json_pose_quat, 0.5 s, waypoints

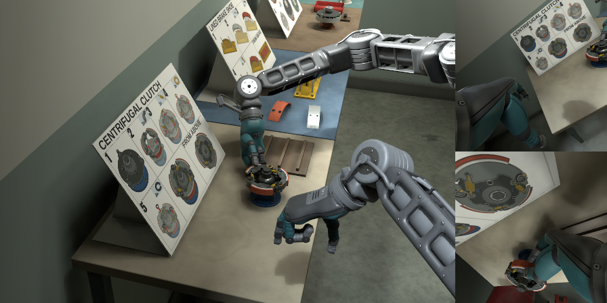R 512 -271 59, -10 99 -9, 0 -9 -100, 4, tips 16 33 124, 16 59 125, 7 45 63, -10 43 56. L 468 117 159, 0 0 -100, -95 30 0, 56, tips 15 2 124, 15 -95 126, 6 -44 74, -10 -40 66. Base. Camera 656 793 802, -6 -84 -55, -100 7 1
{"right": {"position": [0.512, -0.271, 0.059], "rotation": [0.675, -0.736, -0.036, 0.036], "gripper": 0.004, "thumb": [0.016, 0.033, 0.124], "index": [0.016, 0.059, 0.125], "middle": [0.007, 0.045, 0.063], "ring": [-0.010, 0.043, 0.056]}, "left": {"position": [0.468, 0.117, 0.159], "rotation": [0.001, -0.592, 0.806, 0.002], "gripper": 0.056, "thumb": [0.015, 0.002, 0.124], "index": [0.015, -0.095, 0.126], "middle": [0.006, -0.044, 0.074], "ring": [-0.010, -0.040, 0.066]}, "base": [0.000, 0.000, 0.000]}

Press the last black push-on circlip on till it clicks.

{"right": {"position": [0.512, -0.273, 0.058], "rotation": [0.676, -0.736, -0.036, 0.035], "gripper": 0.000, "thumb": [0.019, 0.049, 0.119], "index": [0.019, 0.043, 0.119], "ring": [-0.011, 0.042, 0.056]}, "left": {"position": [0.469, 0.118, 0.159]}}
